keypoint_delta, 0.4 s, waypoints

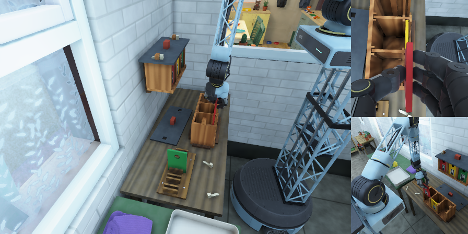R 226 611 939, 17 88 45, 96 -4 -27, 3, tips 0 -15 176, 30 11 178, 0 11 178, -30 11 178. Base. Camera 923, 0 61 79, 100 0 0

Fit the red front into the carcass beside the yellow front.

R504518516501507485493507488t500527486i500485493m500485493r500486494 B500500500
